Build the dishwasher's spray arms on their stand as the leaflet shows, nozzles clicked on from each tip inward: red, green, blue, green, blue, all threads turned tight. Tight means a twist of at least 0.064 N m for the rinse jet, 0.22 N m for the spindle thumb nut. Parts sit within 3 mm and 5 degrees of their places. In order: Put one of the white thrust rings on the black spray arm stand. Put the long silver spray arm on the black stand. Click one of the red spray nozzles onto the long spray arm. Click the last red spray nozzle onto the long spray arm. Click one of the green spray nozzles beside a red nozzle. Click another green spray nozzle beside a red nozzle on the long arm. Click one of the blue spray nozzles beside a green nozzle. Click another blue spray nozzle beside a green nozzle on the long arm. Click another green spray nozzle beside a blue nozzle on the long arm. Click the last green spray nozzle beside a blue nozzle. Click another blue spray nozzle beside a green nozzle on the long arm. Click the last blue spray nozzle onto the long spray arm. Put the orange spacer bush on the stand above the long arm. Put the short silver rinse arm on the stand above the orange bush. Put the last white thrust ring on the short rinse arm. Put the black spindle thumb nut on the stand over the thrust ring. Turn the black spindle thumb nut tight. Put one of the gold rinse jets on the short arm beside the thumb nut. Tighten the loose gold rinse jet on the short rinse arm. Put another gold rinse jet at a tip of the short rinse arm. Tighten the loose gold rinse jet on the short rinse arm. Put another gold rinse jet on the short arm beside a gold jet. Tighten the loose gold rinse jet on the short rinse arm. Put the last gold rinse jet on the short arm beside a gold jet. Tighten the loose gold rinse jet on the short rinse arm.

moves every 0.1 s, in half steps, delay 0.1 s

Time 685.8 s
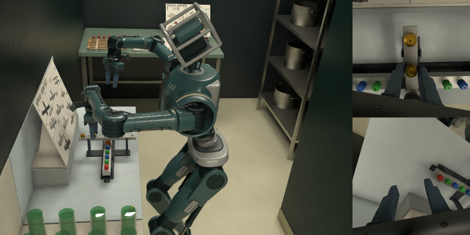C530 R428705683489599487576500435044e480669746 L420730603499600500490499599025e455673536

L500500500500382500500
L500500500500382500500
L500500500500382500500
L500500500500380500500e500492502
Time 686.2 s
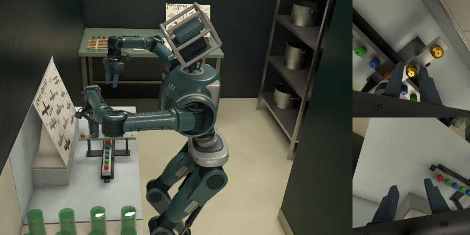C530 R428705683489599487576500435044e480669746 L420730603498600500416499555025e455672536

L500500500500380500500
L500500500502382500500
L500500500502382500500
L500500500500382500500e500496502
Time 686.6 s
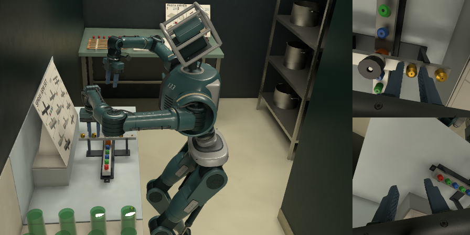C530 R428705683489599487576500435044e480669746 L420730603498600500405498469025e455671536

L500500500500382498500
L500500500500380500500e500494502
L500500498500380500500
L500500500502382500500e500492502
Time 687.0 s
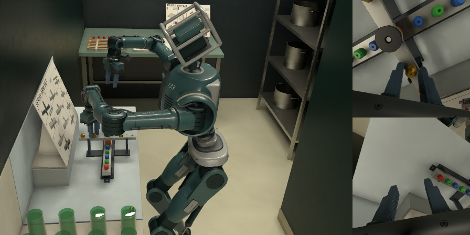C530 R428705683489599487576500435044e480669746 L420730603499600500465499406025e455670537

L500500500502382500500
L500500500500382500500
L500500500500382500500e500494502
L500500500502382500500
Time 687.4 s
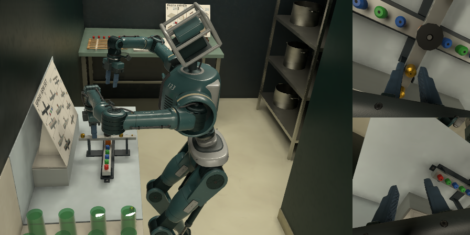C530 R428704683489599487576500435044e480669746 L420730603499600500551501414025e455669537

L500498500502380500500
L500500500500380498500e499492504
L500500500500382500500
L500500500500390500500
